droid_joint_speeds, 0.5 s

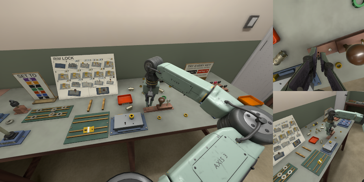R joints 76 102 -78 108 -75 98 -126, 657 -163 59, 0 1 -100, -35 -94 -1, 8. Torso joints 548. Base. Camera 241 -14 491, 78 -13 -61, -16 -99 0

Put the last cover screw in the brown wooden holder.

[0.00, -0.01, -0.02, 0.01, -0.02, -0.01, 0.00, 0.95, 0.000, 0.000, 0.000, 0.000]
